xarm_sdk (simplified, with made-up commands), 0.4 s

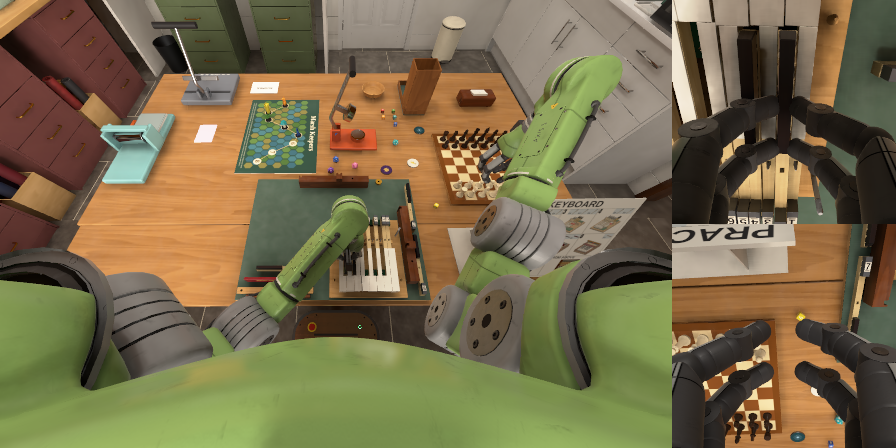R 504 -441 1063, 0 0 -100, 1 100 0, 17, tips 18 -17 146, 18 17 147, -18 16 147, -18 -16 147. L 341 -32 873, 3 0 -100, -1 100 0, 4, tips 19 10 146, 18 -10 146, -18 -10 146, -18 10 146. Base. Head 0 63. Camera 96 -2 1561, 45 0 -89, 0 -100 0
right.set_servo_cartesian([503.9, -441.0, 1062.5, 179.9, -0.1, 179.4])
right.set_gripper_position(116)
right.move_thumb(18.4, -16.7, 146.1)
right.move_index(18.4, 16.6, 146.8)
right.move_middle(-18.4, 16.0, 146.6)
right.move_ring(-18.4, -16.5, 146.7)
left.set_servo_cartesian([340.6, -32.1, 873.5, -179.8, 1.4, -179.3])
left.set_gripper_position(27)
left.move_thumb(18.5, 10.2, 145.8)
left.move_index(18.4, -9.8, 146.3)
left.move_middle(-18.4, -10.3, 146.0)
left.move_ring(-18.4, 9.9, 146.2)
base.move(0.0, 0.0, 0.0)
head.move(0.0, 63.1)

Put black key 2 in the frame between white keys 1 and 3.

right.set_servo_cartesian([503.8, -441.0, 1062.6, 179.9, -0.1, 179.4])
right.set_gripper_position(117)
right.move_thumb(18.4, -16.8, 146.1)
right.move_index(18.4, 16.1, 146.7)
right.move_middle(-18.4, 16.3, 146.7)
right.move_ring(-18.4, -16.3, 146.8)
left.set_servo_cartesian([340.6, -32.0, 874.1, -179.8, 1.7, -179.3])
left.set_gripper_position(34)
left.move_thumb(18.5, 11.5, 145.9)
left.move_index(18.4, -11.1, 146.4)
left.move_middle(-18.4, -11.5, 146.1)
left.move_ring(-18.4, 11.2, 146.3)
base.move(-0.1, 0.1, 0.0)
head.move(0.0, 62.9)
